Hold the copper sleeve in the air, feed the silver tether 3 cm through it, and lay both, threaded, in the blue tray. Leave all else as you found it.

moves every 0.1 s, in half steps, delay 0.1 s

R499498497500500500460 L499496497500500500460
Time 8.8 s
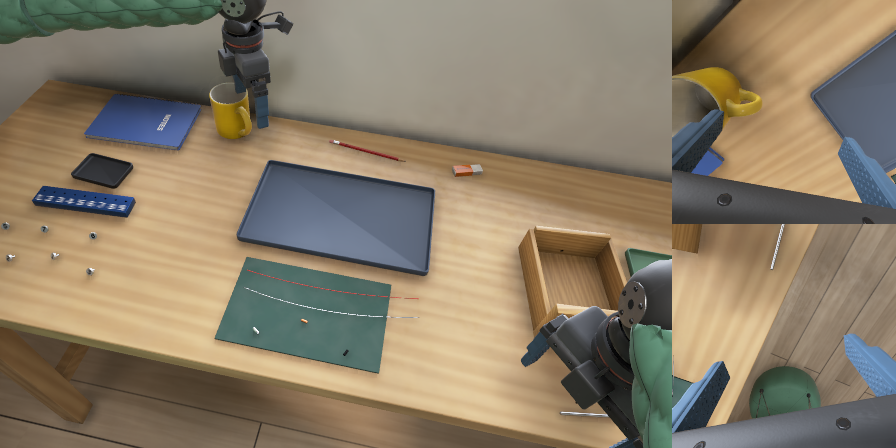C550 R572633295500600500546500411110e539596174 L465639437500600500546500411110e339601436

R489498502500492500460 L499496494500502500460
R472498512500482500460 L501496488500504500460
R456496521500472500460 L501496481500506500460
R449496525500466500460 L500496476500508500460
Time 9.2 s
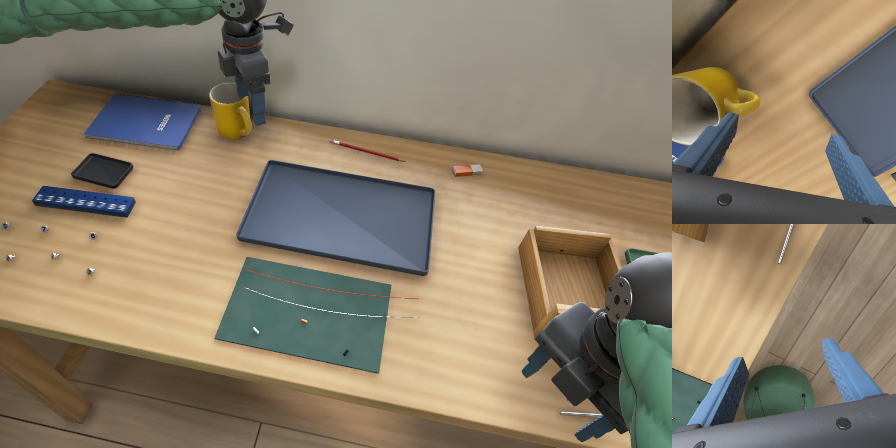C550 R569633297500600500553500415061e540596174 L465639435500600500544500410074e339601436

R445498527502460501461 L502494470500512500460
R442500528502460501500 L502492465500514500469
R445500527500462500500e503500534 L503492463500514500500
R442500528500460500500 L503494463500514500500
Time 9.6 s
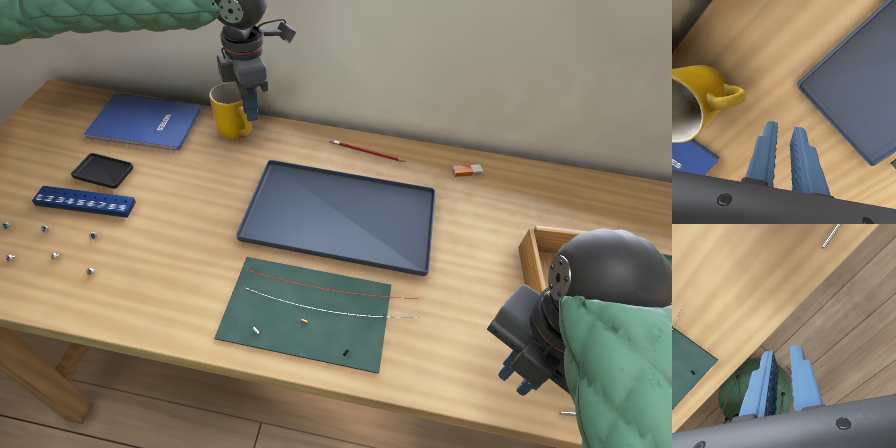C550 R556633304500600500576500435014e540597180 L466638429500600500535500406014e340601436

R445498527500460500500 L502494465500514500500
R445500527500460500500 L502494462500516500500
R445502527500462500500 L503494461501516498500
R446502526502462501500 L503494463500514500500e519492501
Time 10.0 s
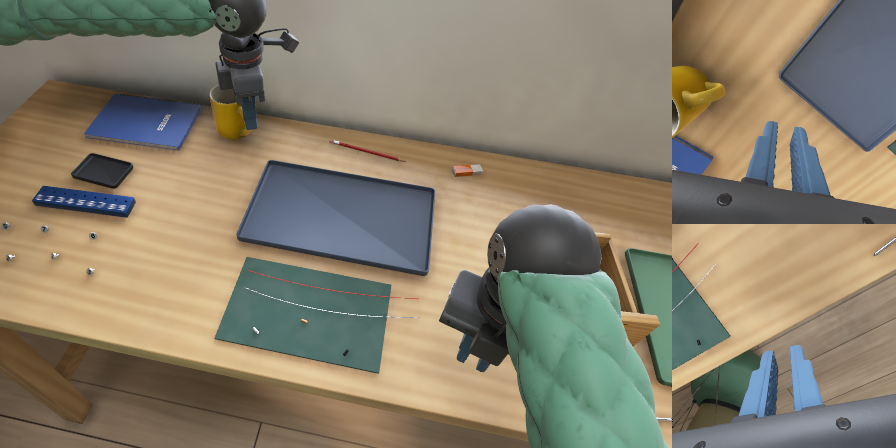C550 R545634310500600500591500459014e541597185 L466638422500600500525500403014e342601436

R446502526502462501500 L503494463500514500500e519492501
R446502526500460500500 L503492463500514500500e519492501
R445504527500462500500 L502496462500514500500
R445502527500462500500 L502494462500516500500
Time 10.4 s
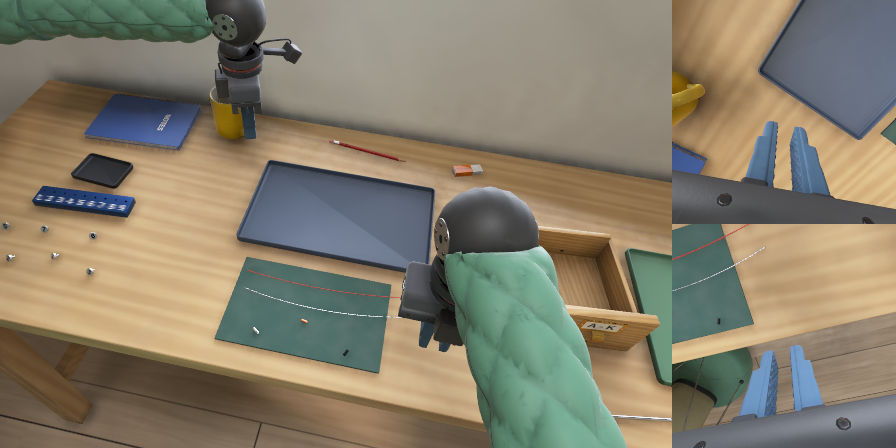C550 R535635315500600500598500482014e541598190 L467637415500600500516500401014e343599436

R446504526500462500500 L503494463500516500500
R447506524500460500500e500508542 L503494463500514500500
R449506525502462501500e500508539 L502494462500514500500
R446506526502460501500 L502492462500514500500
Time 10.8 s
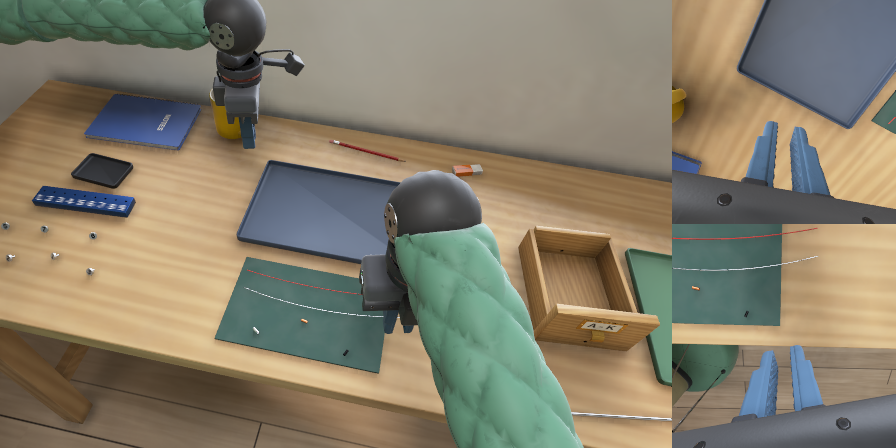C550 R524636321500600500600500510014e541598197 L468637408500600500506500400014e345599436

R447508527500460500500 L503492463500514500500
R447510527500460500500 L504494462500516500500
R451512525500462500500 L503496463500516500500
R450514524500462500500 L502494462500514500500
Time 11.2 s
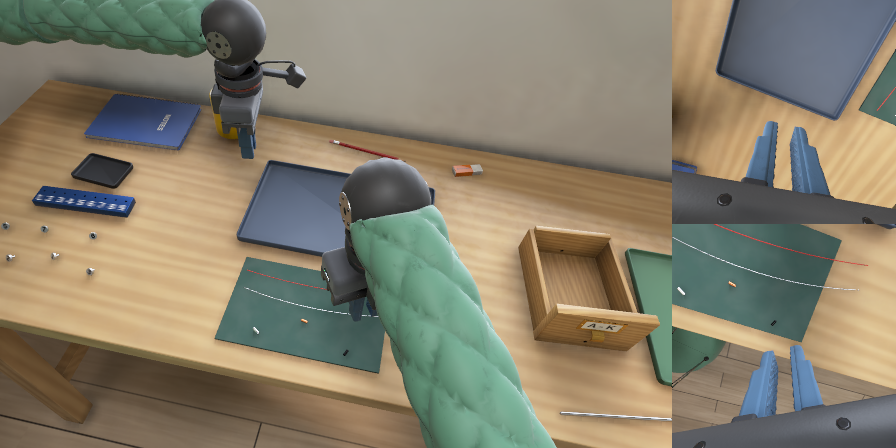C550 R514638327500600500593500537014e541600204 L468636401500600500495500400014e348598436

R450514524500462500500 L502494462500514500500e520490499
R451516522502462501500 L503494463500514500500
R451520522502460501500e496516541 L503494463500514500500
R454524521500460500500 L502494465500514500500
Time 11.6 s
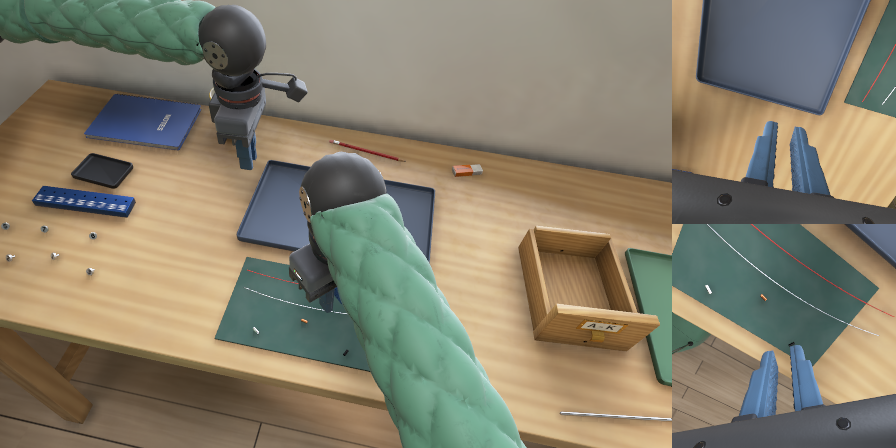C550 R504642333500600500579500561014e541602212 L469636394500600500485500401014e351596436

R455526523500460500500 L501494467500514500500
R460528519500464500500 L500494471500512500500
R465530515500468500500 L502494472500510500500
R473532511500472500500 L501496477500508500500
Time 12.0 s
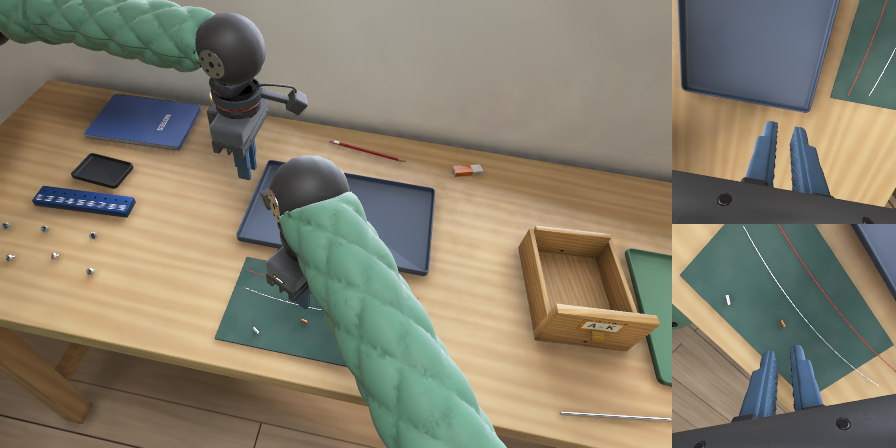C550 R495649338500600499558500582014e540606221 L469635388500600500475500403014e354595436

R479534510502474501500 L502496480500508500500
R485532507502478501500 L500496483500506500500
R492526502500486500500 L500494486500504500500
R494524498500490500500 L501496488500504500500
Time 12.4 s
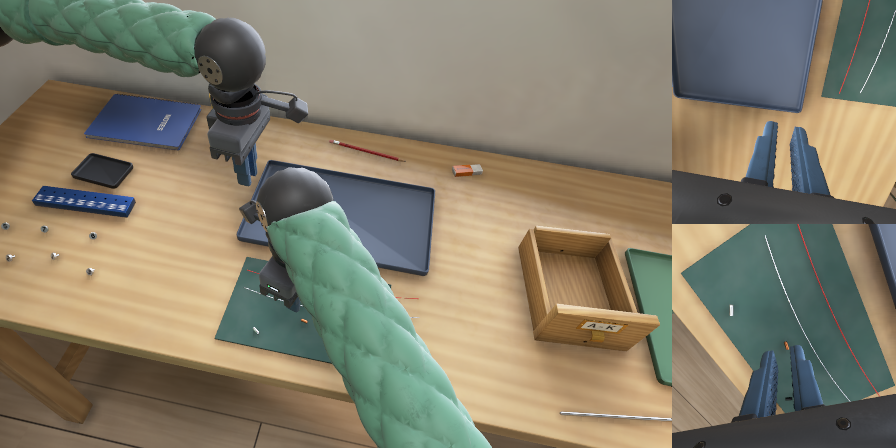C550 R492656340499600500545500589014e540610223 L470635385500600500471500404014e355595436

R497516498 L501496491
hold
hold
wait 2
R499496497 L498496496
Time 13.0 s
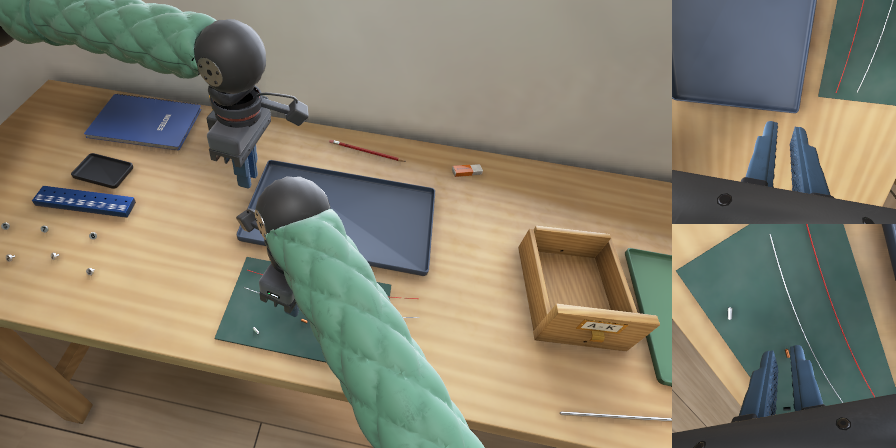C550 R491659340500600500542500591014e540612224 L470635384500600500470500405014e356595436

R499494494 L498494496
R499494494500498500500
L498494496
hold
L499496497
R499498497
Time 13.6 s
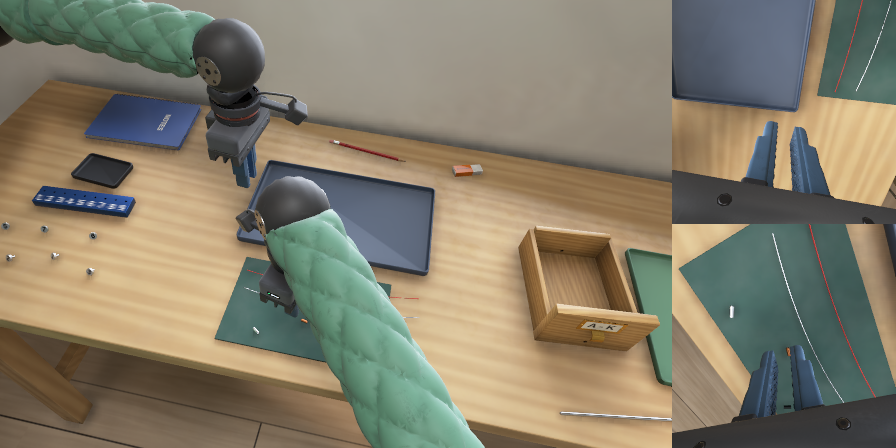C550 R491658339499600500542501591014e540612224 L470634384500600500470500405014e356595436

R504508498e499506504
R508520496e501512498
R508524496
R503526495
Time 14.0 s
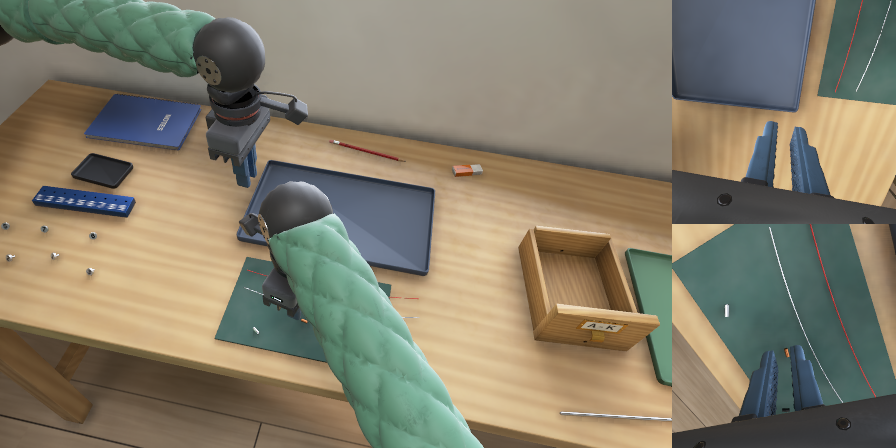C550 R493662339500600500542501591014e540614223 L470635384500600500470500405014e356595436

R499520497501498498500
R499520497
R498516499500500500500
R498514499
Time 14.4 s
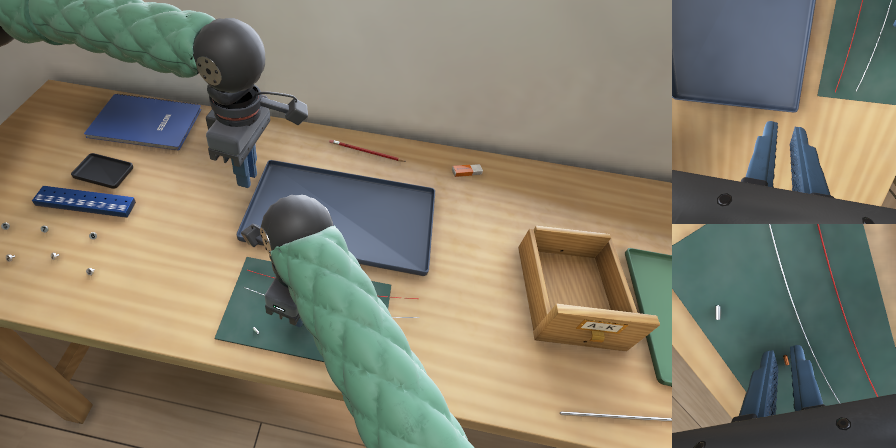C550 R493666339500600500541500591014e540615223 L470634384500600500470500405014e356595436

R498512499
R499508497
hold
R499502497
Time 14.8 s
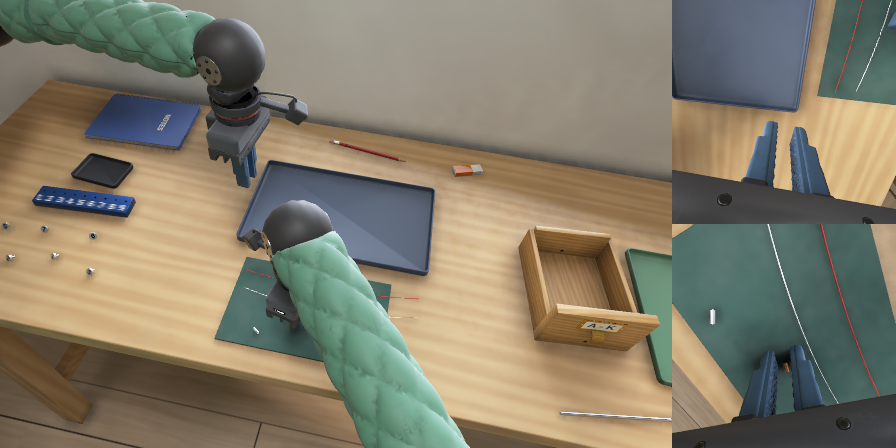C550 R493668339500600500541500591014e540617223 L470634384500600500470500405014e356595436

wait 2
R499500497
R499498497500500500497
hold
R499498497500500500496
hold
R499498497500500500497
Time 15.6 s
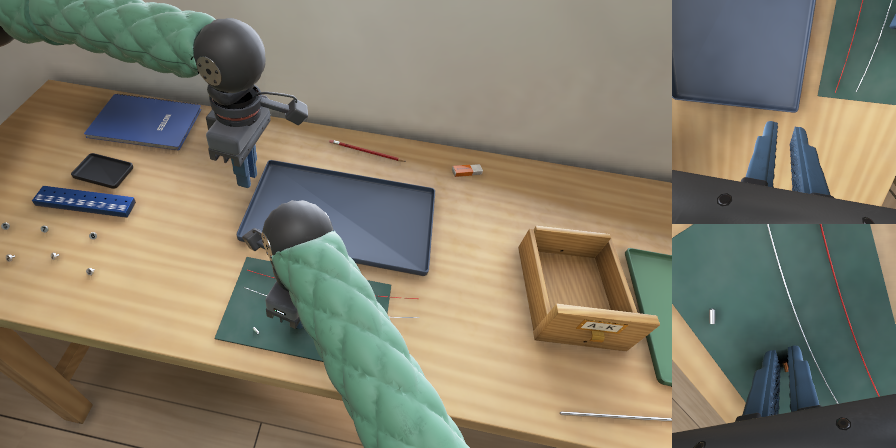C550 R493668339500600500541500591010e540617223 L470635384500600500470500405014e356595436

hold
R499498497500500500497
hold
R498494496
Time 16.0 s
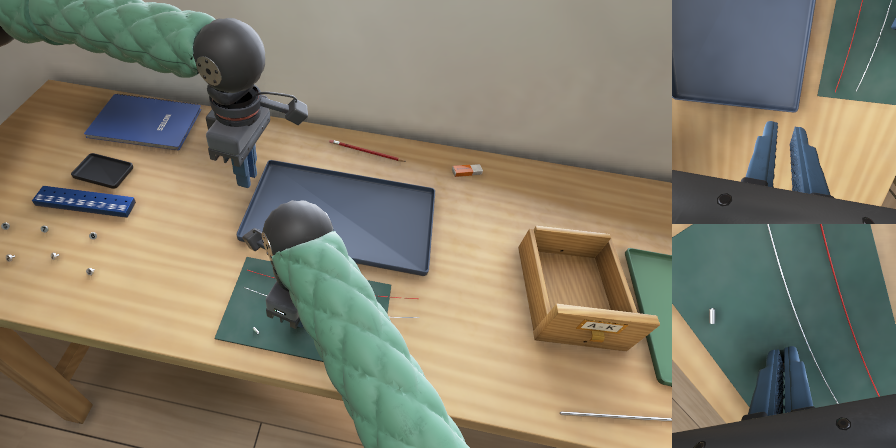C550 R493668339500600500541500591004e540617223 L470634384500600500470500405014e356595436

R495470497500500500508
R491440499503500499500
R482414502505500496500e496456509
R468406505508498496500e494452515 Le507502500
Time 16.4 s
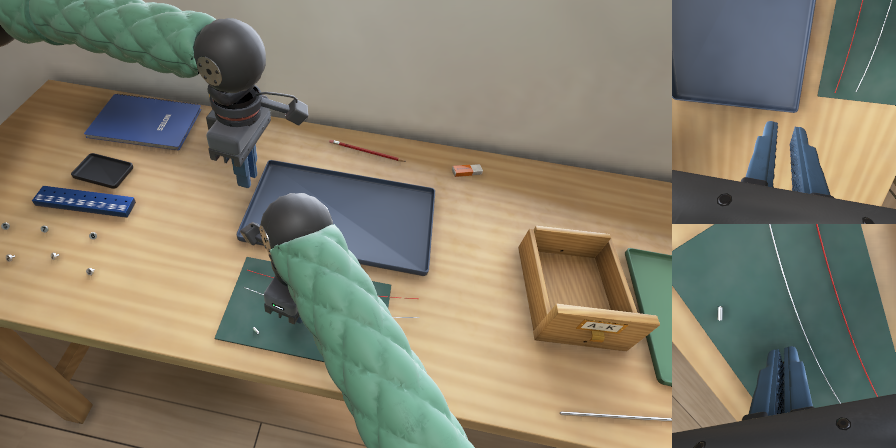C550 R492663339500600500541500591004e540615223 L470635384500600500470500405014e356595436

R442412511515498493500e491456523
R421432516520498492500
R407450519526498491500
R404458519526498491500
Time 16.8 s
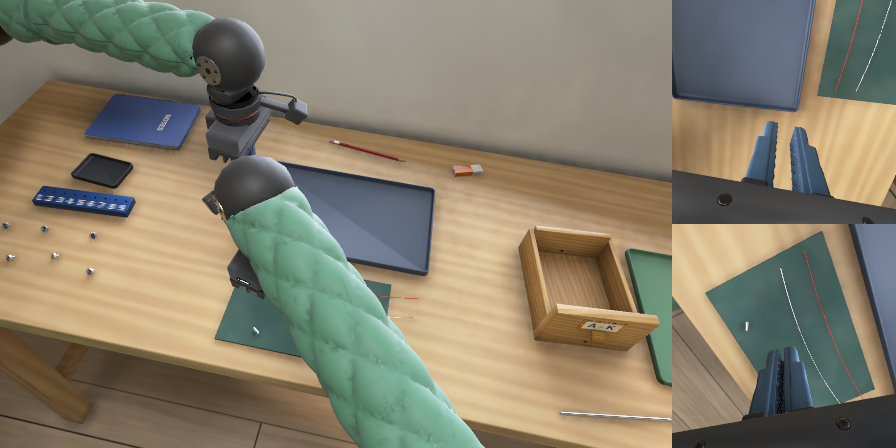C550 R482646342505599510540489591004e539604226 L470634384500600500470500405014e356594436

R398460517527496489500
R397466519527496489500
R397468519530498489500
R396468521530498489500 L500498493
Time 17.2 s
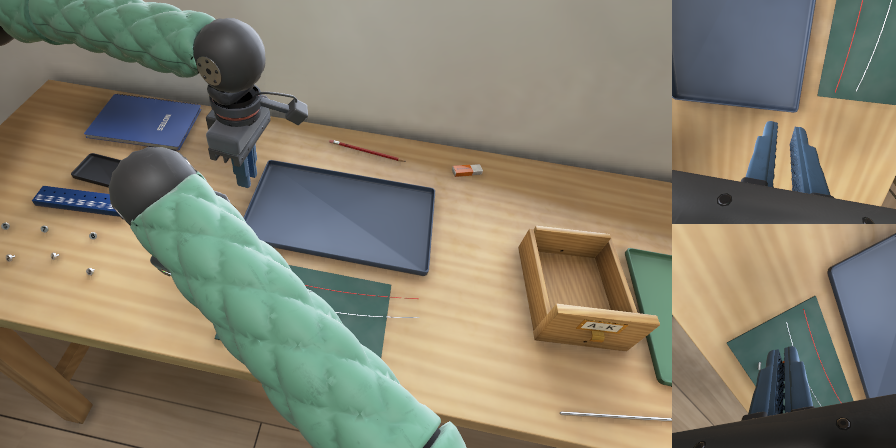C550 R462639346512595528536470588004e535599235 L470634384500600500470500405014e356594436

R397468519528498490500e469470563 L506498470
R398470517527498489500 L511500445
R407472516526498491500 L518506420e558486494
R412474515523496491500 L521514405e569484492
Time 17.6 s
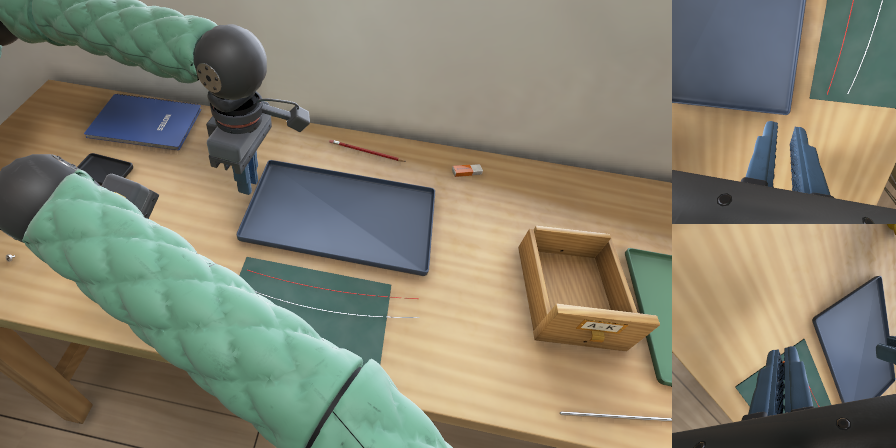C550 R441633351519587546532450580004e529592249 L471635379500600500470500405014e360593435

R432480511519498494500 L524528402e574492491
R451486508513498495500 L522540408e572500491
R474492502508500498500 L519554423e561508493
L513560439
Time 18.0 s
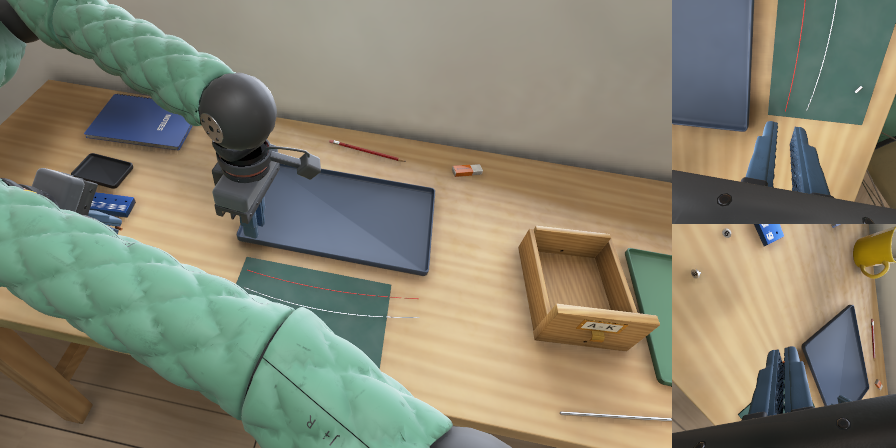C550 R426629354523578558528438573004e521586261 L476642358500600501470501405014e377590433

L508564457
L505558472
R498498499 L502552482
L500542490
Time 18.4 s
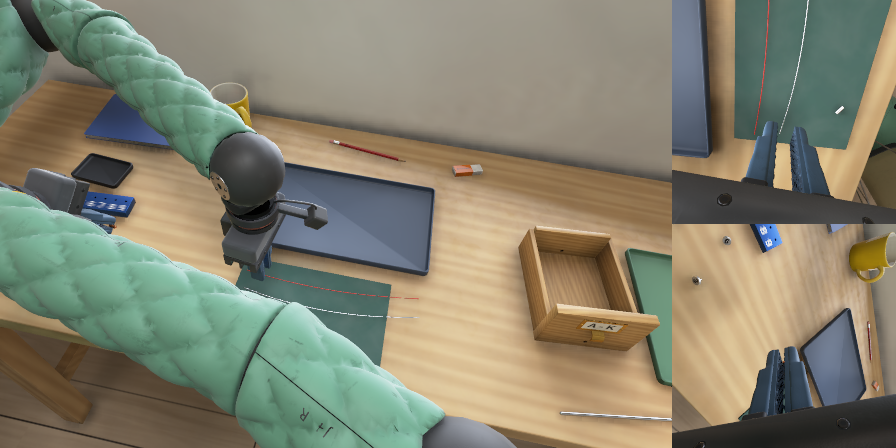C550 R425629354523578559528437572004e521586261 L478655350500600500470500405014e383595432

L499532494
R499496497 L499520497
L499508497
hold
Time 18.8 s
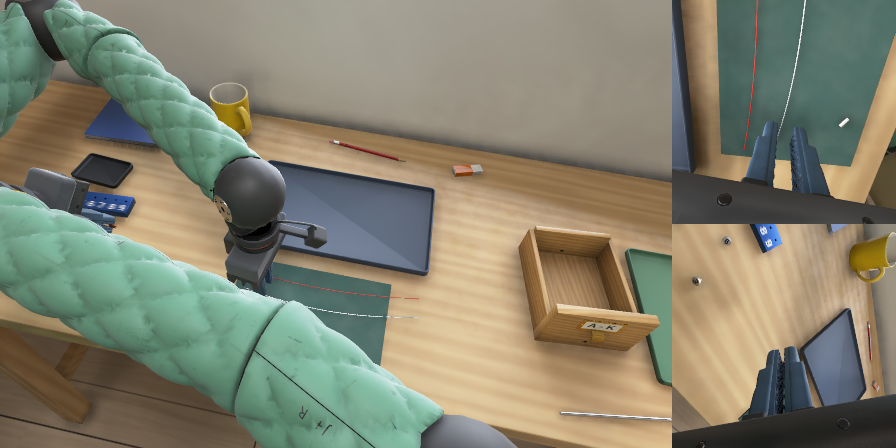C550 R425629354523578559528437572004e521586261 L478661350500600500470500405014e384597432

hold
hold
L511500495e511500498
L520504492e519498496
L521510490
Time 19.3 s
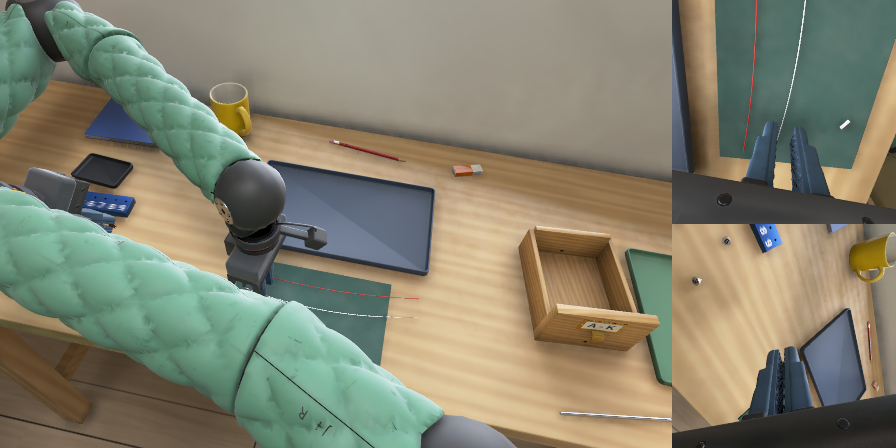C550 R425629354523578559528437572004e521586261 L478662350500600500470500405014e385597432

L516512494
L508514496
L502516497
L499514497
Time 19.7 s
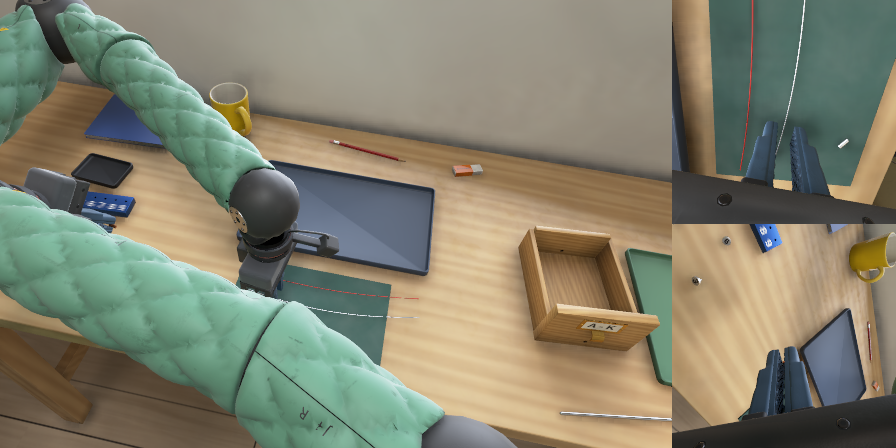C550 R425629354523578559528437572004e521586261 L482665349500600500470500405014e389598431

L499512497
L499510497
L499508497
hold
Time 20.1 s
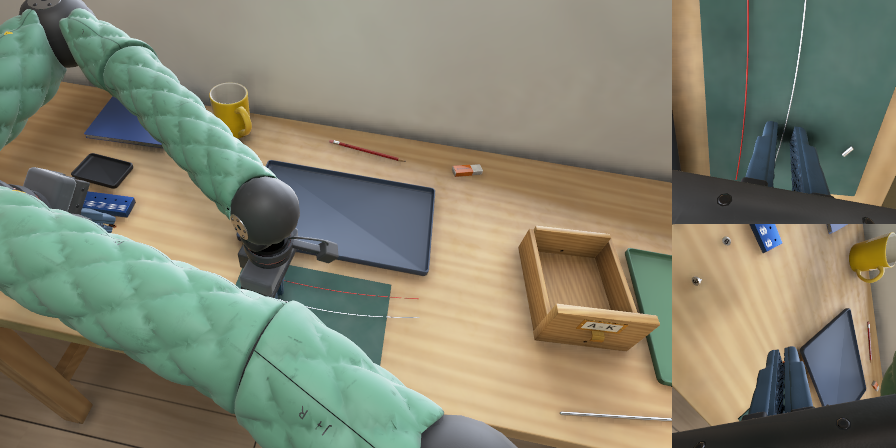C550 R425629354523578559528437572004e521586261 L482668348500600500470500405014e389599431

hold
L498500499500500500486
hold
hold
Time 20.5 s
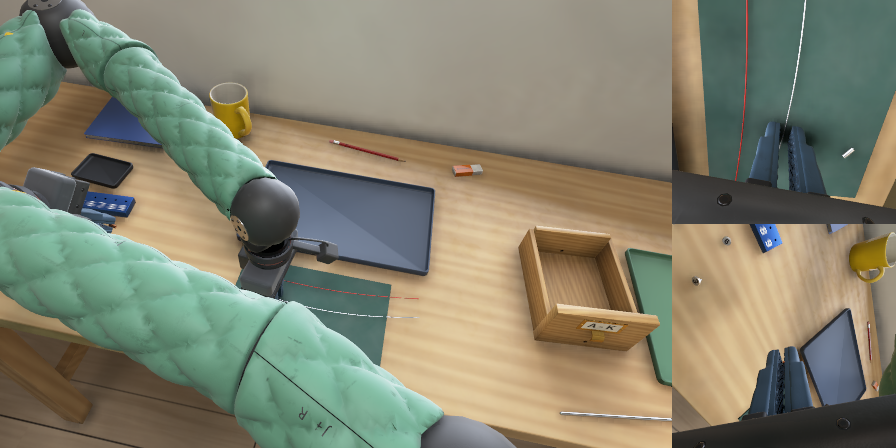C550 R425629354523578559528437572004e521586261 L482668349500600500470500405000e389600431

L499502497
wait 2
R508496503505498496500 L502486497
R520494514515498493500 L505458496
R535492524526498491500 L508424496e501472496
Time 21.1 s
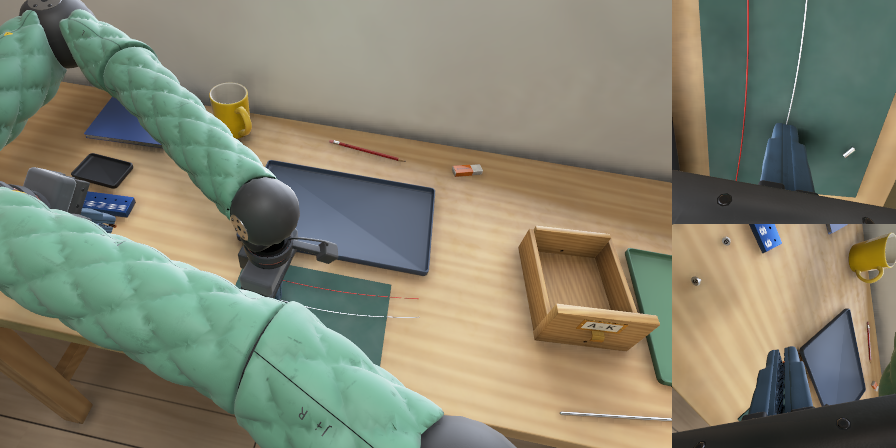C550 R426629355523577560527436572004e521586260 L482668349500600500470500405000e389599431

R543490532534498489500 L509400494e503462492
R549490534538496487500 L512392494500500500500e504458491
R553490536539496486500 L515390496e504458491
R555490533539496486500 L515396506496500502500e500466493
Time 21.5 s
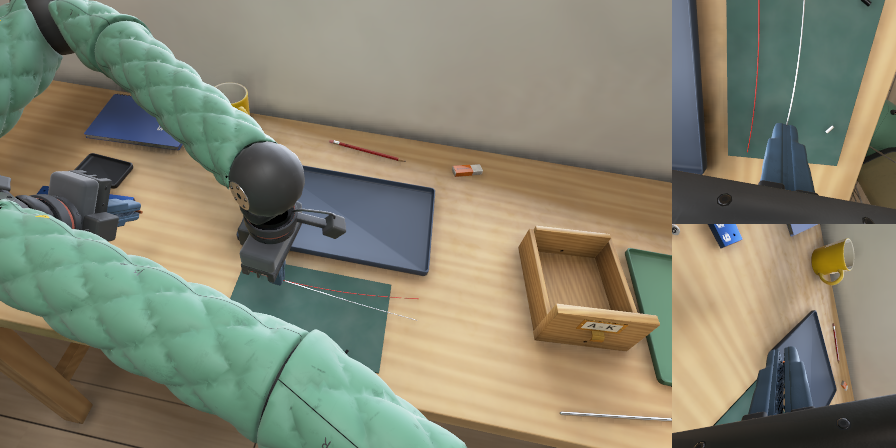C550 R436627362527558577520419555004e527591253 L485648348500600500470500405000e389589429

R556488531538498487500 L514402519491500503500e492478497
R551488528535498488500 L508420535485500504500e479496505
R549490524532498488500 L498438549482500505500e466508511
R546490517528498490500 L486454551482500505500
